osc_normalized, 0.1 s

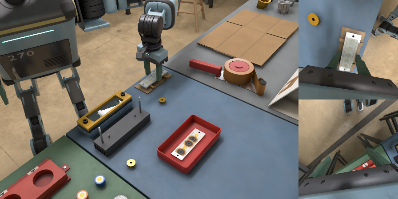R 394 -177 157, 0 0 -100, 0 100 0, 110. L 334 390 34, 0 0 -100, -91 -41 0, 46. Base. Camera 1181 37 715, -70 27 -66, 40 91 -5

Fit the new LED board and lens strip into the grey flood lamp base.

[0.000, 0.000, 0.000, 0.000, 0.000, 0.000, -1.00, 0.000, 0.000, -0.010, 0.000, 0.000, 0.000, 0.02, 0.000, 0.000, 0.000]
